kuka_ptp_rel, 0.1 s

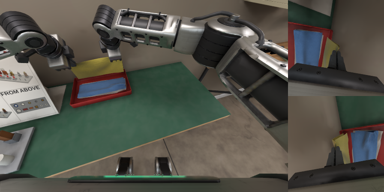R joints 92 -7 -88 66 60 -72 -29, 563 140 148, 57 17 -80, -77 -23 -59, 2. L joints 90 68 -87 115 59 -78 -23, 508 326 146, 57 17 -81, 77 23 59, 2. Torso joints 340. Base. Head 0 52. Camera 115 0 406, 62 0 -79, 0 -100 0

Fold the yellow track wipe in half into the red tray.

R: PTP_REL {A1 -0.22, A2 -1.05, A3 0.05, A4 -2.04, A5 0.03, A6 0.54, A7 -0.89}
R: GRIP(0.1)
L: PTP_REL {A1 -0.34, A2 0.36, A3 0.02, A4 -0.48, A5 -0.43, A6 1.01, A7 -0.35}
L: GRIP(0.0)
